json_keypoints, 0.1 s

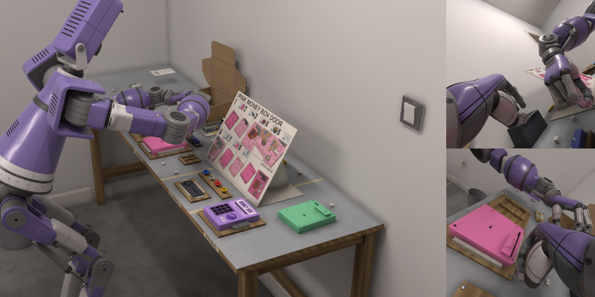R 547 56 55, 0 0 -100, 3 100 0, 1, tips 17 35 106, 18 58 108, 6 43 74, -10 40 66. L 635 144 117, 47 -67 -57, -33 47 -82, 11, tips 15 -34 125, 21 -60 125, 1 -61 127, -13 -60 122. Base. Camera -345 -2072 1122, 40 81 -44, 90 -45 0
{"right": {"points": [546.6, 56.5, 175.1, 546.5, 45.5, 55.1, 547.1, 66.6, 55.0], "thumb": [17.3, 34.7, 106.4], "index": [18.3, 58.4, 107.6], "middle": [6.0, 43.3, 73.9], "ring": [-9.9, 40.4, 65.6]}, "left": {"points": [579.1, 225.0, 185.9, 630.0, 151.7, 104.2, 640.3, 136.8, 130.0], "thumb": [14.9, -34.2, 124.6], "index": [20.8, -59.9, 125.0], "middle": [1.1, -61.4, 126.6], "ring": [-12.5, -60.1, 121.7]}, "base": [0.0, 0.0, 0.000]}

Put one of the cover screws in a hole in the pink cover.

{"right": {"points": [543.0, 58.0, 170.0, 542.9, 47.3, 50.1, 543.5, 68.4, 50.0], "thumb": [17.2, 34.9, 106.3], "index": [18.1, 58.3, 107.4], "middle": [6.3, 43.5, 73.7], "ring": [-9.9, 40.4, 65.2]}, "left": {"points": [579.1, 225.0, 186.1, 629.9, 151.9, 104.1, 640.3, 136.8, 130.3], "thumb": [15.0, -34.2, 124.7], "middle": [0.9, -61.2, 126.6], "ring": [-12.4, -60.0, 121.7]}}
